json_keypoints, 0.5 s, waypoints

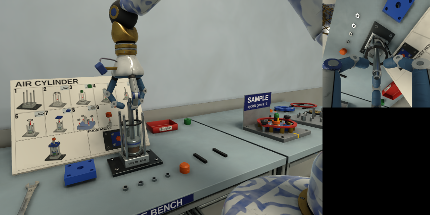R 517 153 1023, 0 0 -100, 100 -9 0, 32, tips 0 -24 133, 21 12 133, -20 12 133. Base. Camera 25 334 1126, 85 -49 -20, -51 -86 -4
{"arm": {"points": [517.1, 153.3, 1143.4, 491.4, 155.7, 1023.4, 542.7, 151.2, 1023.3], "thumb": [0.0, -23.6, 132.5], "index": [20.8, 11.9, 132.5], "middle": [-20.4, 12.1, 132.9]}, "base": [0.0, 0.0, 0.000]}

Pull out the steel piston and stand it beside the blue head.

{"arm": {"points": [517.0, 153.2, 1143.7, 498.3, 155.2, 1023.7, 535.6, 151.9, 1023.7], "thumb": [0.0, -16.7, 132.5], "index": [14.7, 8.3, 132.6], "middle": [-12.5, 7.4, 133.0]}, "base": [0.2, 0.5, 0.000]}
